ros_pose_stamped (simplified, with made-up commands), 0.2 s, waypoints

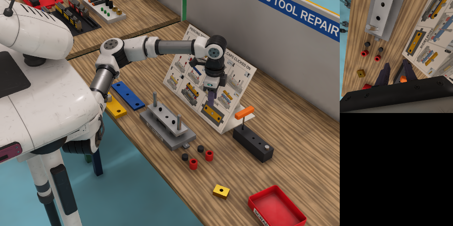R 752 -10 196, 1 -1 -100, 81 59 0, 35. Base. Camera -26 -871 1140, 42 62 -66, 82 -57 -1
pose: {position: {x: 0.7525, y: -0.0104, z: 0.1957}, orientation: {x: 0.451, y: 0.892, z: -0.001, w: 0.005}}
gripper: {position: 0.0350}
base: {forward: 0.0000, left: 0.0000, turn_left: 0.000}

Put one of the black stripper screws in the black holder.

pose: {position: {x: 0.7072, y: 0.0268, z: 0.1833}, orientation: {x: 0.636, y: 0.772, z: -0.002, w: 0.003}}
